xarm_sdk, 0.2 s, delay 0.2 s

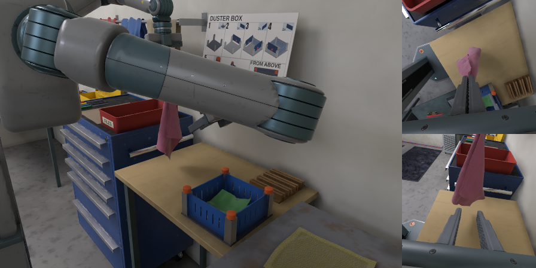R 513 -40 1083, -11 81 -58, 99 13 0, 35. L 494 136 1225, -2 -13 -99, 98 -17 0, 2. Base. Camera -32 -847 1428, 54 77 -36, 82 -57 1
right.set_servo_cartesian([513.4, -40.1, 1083.3, -179.8, -54.7, 97.3])
right.set_gripper_position(231)
left.set_servo_cartesian([493.8, 136.1, 1225.1, 179.9, 7.8, 80.0])
left.set_gripper_position(15)
base.move(0.0, 0.0, 0.0)

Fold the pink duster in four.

right.set_servo_cartesian([514.3, -38.8, 1083.1, -179.9, -55.1, 97.4])
left.set_servo_cartesian([492.9, 136.8, 1226.6, 179.8, 8.0, 80.4])
left.set_gripper_position(31)
base.move(-0.2, 0.1, 0.0)
